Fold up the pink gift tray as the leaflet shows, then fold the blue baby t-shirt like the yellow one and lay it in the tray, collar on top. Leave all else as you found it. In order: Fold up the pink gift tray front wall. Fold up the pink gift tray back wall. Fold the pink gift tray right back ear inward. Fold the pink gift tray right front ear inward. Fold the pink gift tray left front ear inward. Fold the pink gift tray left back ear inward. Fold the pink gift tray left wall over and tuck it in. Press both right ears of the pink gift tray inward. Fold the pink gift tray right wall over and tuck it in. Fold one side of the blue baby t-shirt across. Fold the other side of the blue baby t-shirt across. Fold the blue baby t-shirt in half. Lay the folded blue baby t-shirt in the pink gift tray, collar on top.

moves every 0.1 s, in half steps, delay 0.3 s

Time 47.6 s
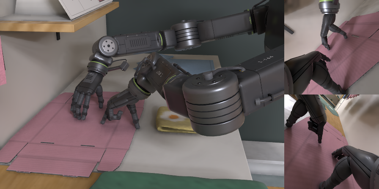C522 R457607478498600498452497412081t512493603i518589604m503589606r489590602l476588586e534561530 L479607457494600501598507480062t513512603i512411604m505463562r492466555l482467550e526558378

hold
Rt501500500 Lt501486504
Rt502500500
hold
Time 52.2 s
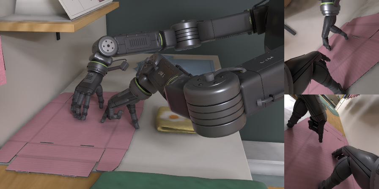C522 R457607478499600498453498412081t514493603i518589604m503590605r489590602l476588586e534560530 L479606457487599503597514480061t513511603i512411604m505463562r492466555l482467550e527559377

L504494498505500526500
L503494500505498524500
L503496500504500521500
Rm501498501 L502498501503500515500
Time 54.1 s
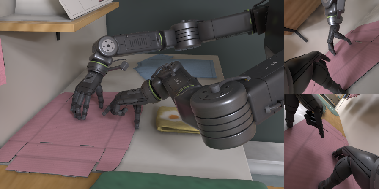C522 R457607478498600498452497412081t514493603i518589604m503590605r489590602l476588586e534560530 L480604457467594507592533481060t513510603i513411604m505463562r492466555l482467550e529562374

Lt501492502
hold
hold
hold
hold
Lt501492502
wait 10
Rt502500500
Rm500499501
hold
Lt501493502
hold
hold
hold
hold
Lt501493501
hold
Rm500499500
Lt501493502
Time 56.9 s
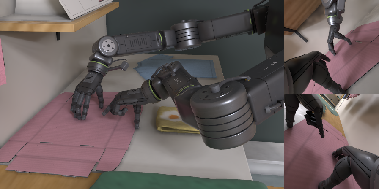C522 R457607478498600498452497412081t514493603i518589604m503590606r489590602l476588586e534560530 L480604457467594507592533481060t513510603i512411604m505463562r492466555l482467550e529562374

Rt501500500 Lt501495501
hold
L497504500
Rm501499501
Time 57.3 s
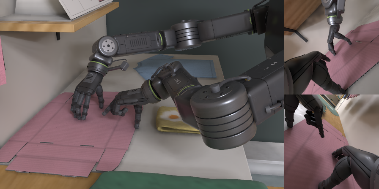C522 R457607478498600498452497412081t514493603i518589604m503590605r489590602l476588586e534560530 L480604456467594506592533481060t513510603i512411604m505463562r492466555l482467550e529562374

hold
Lt500496501
hold
Lt500496500
hold
Lt500496500
Rm501498500
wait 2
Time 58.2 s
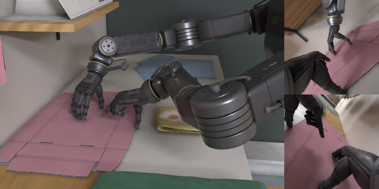C522 R457607478498600498452497412081t514493603i518589604m503590605r489590602l476588586e534560530 L480604457467594507592533481060t513509603i512411604m505463562r492466555l482467550e529562374

hold
hold
hold
Rm501498501
hold
hold
hold
Rm501498501
hold
hold
hold
Rm501498501
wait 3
Rt500501500
hold
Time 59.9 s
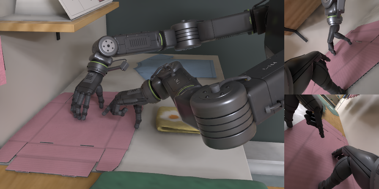C522 R457607478498600498452497412081t514493602i518589604m503590605r489590602l476588586e534560530 L480604457467594507592533481060t513510603i512411604m505463562r492466555l482467550e529562374

hold
Rm501498501 Lt501496501
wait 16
Rt499500500
hold
hold
hold
hold
hold
hold
hold
hold
hold
hold
hold
hold
hold
hold
hold
Lt500496501
hold
hold
hold
hold
Rt499501500 L504500498t500497500
L512496494e502494494
L517490491
L522486487502502501500
Rt498501500m500498500 L526486482500506500500t500502501
L529486479500508500500t499503501
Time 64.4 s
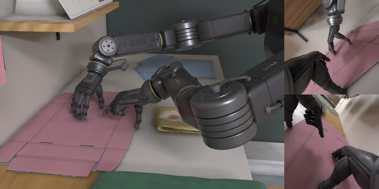C522 R457607478498600498452497412081t514493602i518589604m504590605r489590602l476588586e534561531 L481603456467594507592534481057t513507603i512411604m505463562r492466555l482467550e530562373

L528486473500508500500t500503500
L526488472500508500500
L526490472500508500500
L526494472500508500500
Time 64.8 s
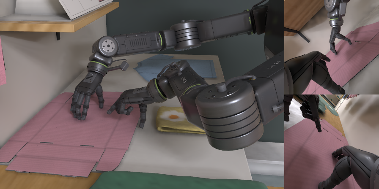C522 R457607478499600498452498412081t514492602i518589604m503589605r489590602l476588586e534560530 L486601452467594508591534478060t512510603i512411604m505463562r492466555l482467550e533560368

Rm500498501 L525498474500510500500
L524502475500512500500
L521506479500512500500
L519510482498510499500
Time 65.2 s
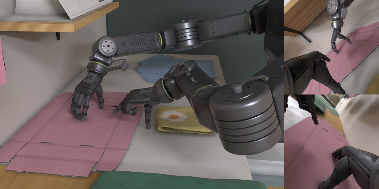C522 R457607478499600498452498412081t514492602i518589604m503589605r489590602l476588586e534560530 L489600448467594510590535474061t513510603i513411604m505463562r492466555l482467550e537558362

Rt498501500 L514508488498508499500
Rm501499502
hold
hold
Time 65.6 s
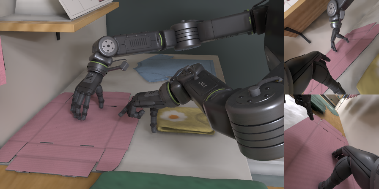C522 R457607478499600498452497412081t513492602i518589604m503589605r489590602l476588586e534561530 L493601444468594511588534468061t513510603i512411604m505463562r492466555l482467550e542557358

Rt500499501
Rt500498501
Rt500499501 Lt503499501i501499500
Rt501500500m500499500 Lt526482502i502495498m499499512r500500502l500500501
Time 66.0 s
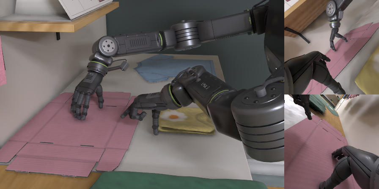C522 R457607478498600497452497412081t512493602i518589604m504589606r489590602l476588586e534561531 L493601444468594512588534467061t513510603i513411604m505463562r492466555l482467550e542557357

Rt501501500 Lt547457492i505481490m498479536r499494526l500500511
Rt501502501 Lt547434475i507474483m498436539r495461545l495485532
Rt502503501m500499500 Lt518424461i508476482m499411511r494424532l487451533
Rt502504501 Lt490439465m500427488r496421504l482435513
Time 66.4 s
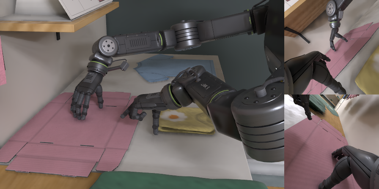C522 R457607478498600497452497412081t512492603i518589604m504589606r489590602l476588586e534561531 L493601444468594512588534467054t528503605i514409603m505464569r492467557l482467551e542557357

Rm500500501 Lr495449485l486446492
Rt502503501m500500501 Lt490490495i500496496m501495495r499482488l495478490
Rt502502500 Lt496504505i495510508m500519512r499498498l499495496
Rt502501500 Lt494517511i492539521m499556516r501533514l501510506
